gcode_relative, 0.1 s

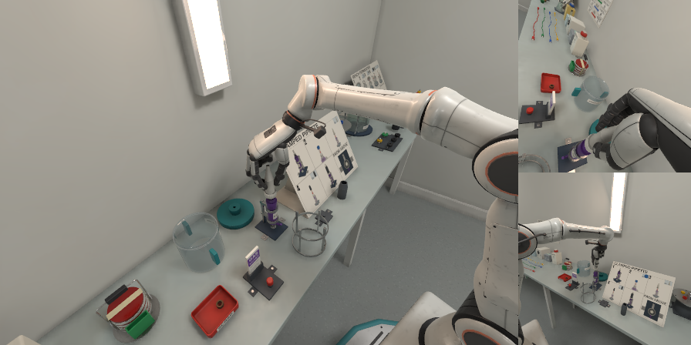R 628 125 232, 0 0 -100, 48 88 0, 19, tips 22 45 177, 34 85 178, 9 85 178, -15 61 80, -31 59 72. Base. Camera 159 446 702, 68 -42 -60, -57 -81 -9

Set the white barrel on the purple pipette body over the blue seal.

G91 G1 X1.0 Y0.2 Z-5.1 A0.0 B0.0 C0.0 S3.4
M100 (thumb) 0.0 -1.2 0.1
M100 (middle) -0.6 1.2 0.2
